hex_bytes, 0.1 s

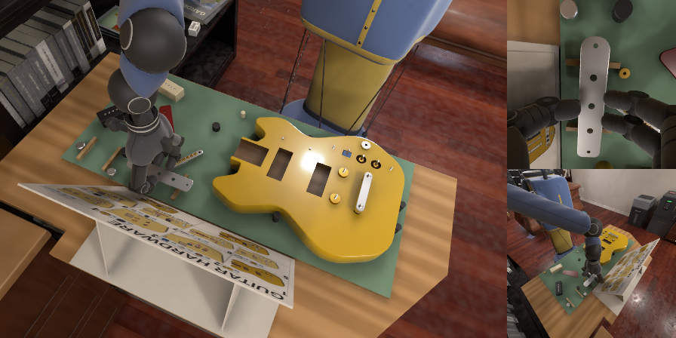R -163 676 395, 0 100 0, 38 0 92, 24, tips 0 -24 159, 15 23 160, -15 23 160. Base. Camera 716, 6 85 52, 100 -8 0

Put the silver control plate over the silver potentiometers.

8028007F9800800800F0280080D7F48007F47FB800800800800800800
